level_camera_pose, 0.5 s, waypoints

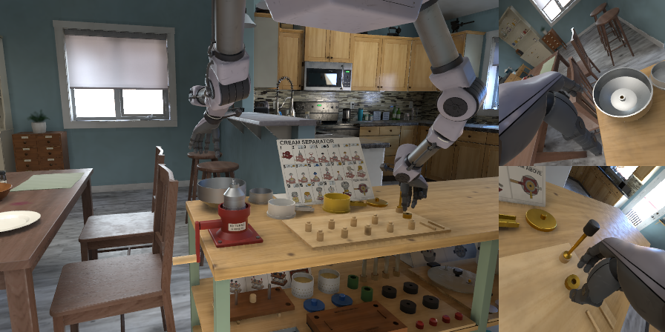R 585 382 1223, -1 100 0, 67 1 74, 44, tips 15 17 124, 23 76 125, 5 76 125, -11 40 66, -27 38 60. L -144 195 1265, 0 100 0, 53 0 -84, 96, tips 15 12 123, 26 -105 124, 5 -106 125, -16 -106 122, -40 -102 103. Base. Camera 1241, 0 19 98, 100 0 0
R646596556499600500567501574044t500500500i500500500m500500500r500500500l500500500 L464549566500600500553500416096t500500500i500500500m500500500r500500500l500500500 B500500500

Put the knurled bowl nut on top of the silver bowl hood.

R646603556500600500568500573044r500501500
